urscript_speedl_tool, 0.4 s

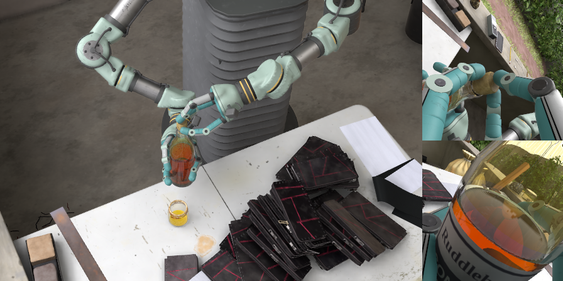R -44 1362 945, -3 0 -100, -100 0 3, 58, tips 0 -39 153, 30 21 147, -30 20 148. L -28 1203 989, -89 33 -30, -32 -94 -8, 17, tips 0 9 146, 18 -8 149, -18 -9 149. Camera 1491, 3 79 61, 100 -3 0

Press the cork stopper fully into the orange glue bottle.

speedl(in_tool([0.000, 0.002, 0.000, 0.00, 0.00, 0.00]), a=5) # right
rq_move(178) # right
set_thumb([0.000, 0.000, 0.000]) # right
set_index([0.000, 0.000, 0.000]) # right
set_middle([0.000, 0.000, 0.000]) # right
speedl(in_tool([0.001, -0.014, 0.005, 0.00, -0.23, 0.09]), a=5) # left
rq_move(255) # left
set_thumb([0.000, -0.032, -0.020]) # left
set_index([-0.040, 0.021, -0.030]) # left
set_middle([0.041, 0.023, -0.030]) # left
